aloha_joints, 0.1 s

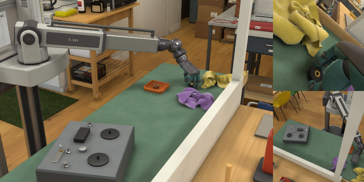R joints -33 81 257 -32 -59 60, 768 385 17, 0 0 -100, 96 -27 0, 28, tips 15 26 122, 24 68 123, 6 69 123, -8 31 76, -18 32 68. Torso joints 713. Base. Camera 1106 -1296 777, -33 84 -43, 93 36 -1
[-0.580, 1.413, 0.257, -0.553, -1.029, 1.049, 0.30, 0.015, 0.026, 0.122, 0.024, 0.068, 0.123, 0.006, 0.069, 0.123, -0.008, 0.031, 0.076, -0.018, 0.032, 0.068, 0.713, 0.000, 0.000, 0.000]

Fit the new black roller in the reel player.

[-0.580, 1.413, 0.257, -0.553, -1.029, 1.049, 0.14, 0.016, 0.036, 0.119, 0.023, 0.061, 0.122, 0.006, 0.064, 0.121, -0.008, 0.030, 0.072, -0.016, 0.031, 0.064, 0.713, 0.000, 0.000, 0.000]
